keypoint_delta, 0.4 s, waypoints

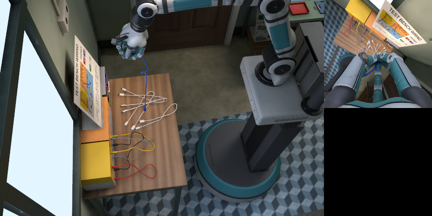R -139 960 791, -34 94 -4, 17 10 98, 8, tips 0 -10 146, 10 -3 146, 9 10 146, -7 9 145, -14 -6 146. Base. Camera 2360, 0 87 50, 100 0 0

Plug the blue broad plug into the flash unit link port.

R500500500501501507499499492t500512493i484505489m488486489r510486489l516506490
